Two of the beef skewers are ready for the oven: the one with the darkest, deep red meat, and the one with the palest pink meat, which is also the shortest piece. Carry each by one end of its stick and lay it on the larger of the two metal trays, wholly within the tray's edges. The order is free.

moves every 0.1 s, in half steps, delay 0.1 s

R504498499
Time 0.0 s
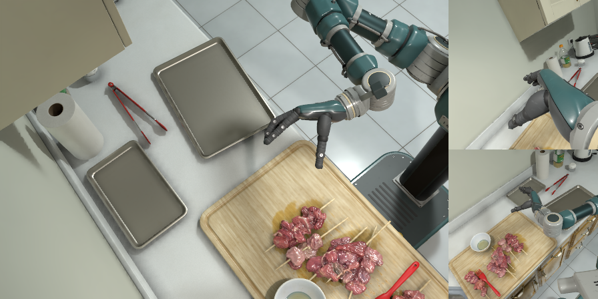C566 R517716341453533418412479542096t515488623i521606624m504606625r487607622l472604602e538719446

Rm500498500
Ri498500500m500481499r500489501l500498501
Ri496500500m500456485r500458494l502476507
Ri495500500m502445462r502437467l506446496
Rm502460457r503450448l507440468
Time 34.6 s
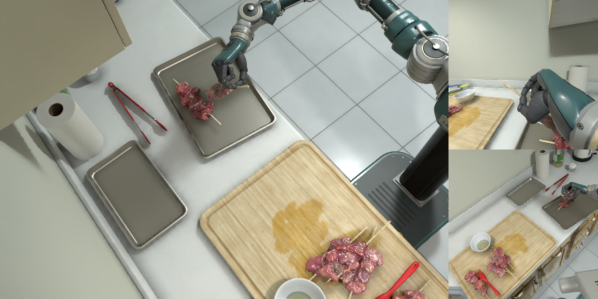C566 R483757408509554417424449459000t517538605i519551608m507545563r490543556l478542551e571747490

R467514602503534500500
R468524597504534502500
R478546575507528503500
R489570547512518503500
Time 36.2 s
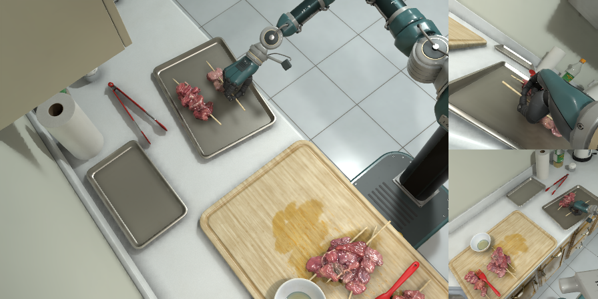C566 R480806426469589465428454447000t518538605i519551608m507545562r490543556l478542551e578747493

hold
R503500498502500499500
hold
hold
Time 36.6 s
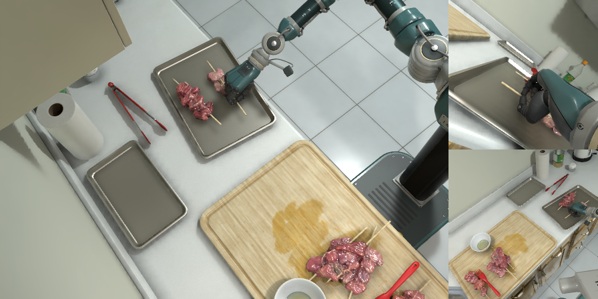C566 R481809426468590470429456445000t518538605i519551608m507545562r490543556l478542551e577745493

hold
hold
Rt502513493i503486489
Rt501503499i501496498
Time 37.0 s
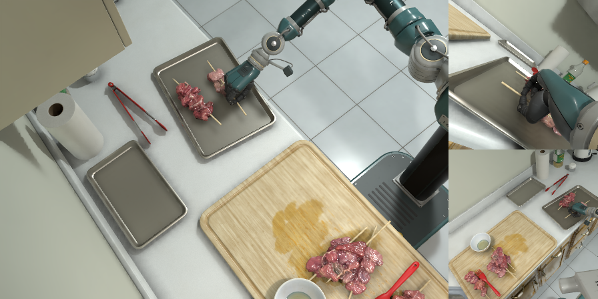C566 R481809426468590470429456445000t518538605i519551608m507545562r490543556l478542551e577745493

Rt500499500i500501500
Rt500498500
Rt500498499i500503500
Rt500497500i499503500
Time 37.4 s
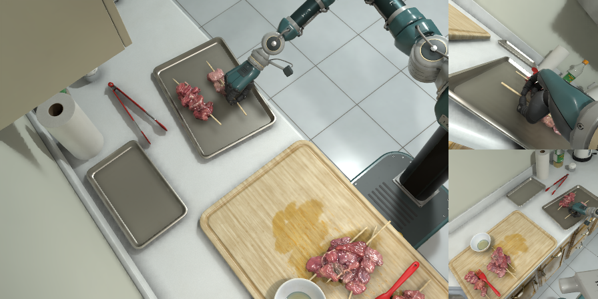C566 R481809426468590470429456445000t518537606i519552608m507545563r490543556l478542551e577745493

Rt500493500i499509500m500499503r500499502l500499501
Rt499492501i498511500m500499507r500496504l501497503
Rt500495501m500498507r500499505l500499504
Rt500499501m500500506r500499503l500499503
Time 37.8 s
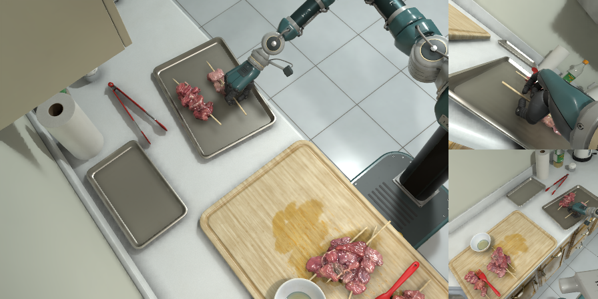C566 R481809426468590470429456445007t518530605i518560608m507544566r490542558l478540552e577745493

R504494499t500498501i500504500m500500505r500501504l500501504
R508482501t499492501i499509500r500500504l501499504
R515466504498500501500t497488501i498513500l501499504
R526440506497498502500t498490501r500500502
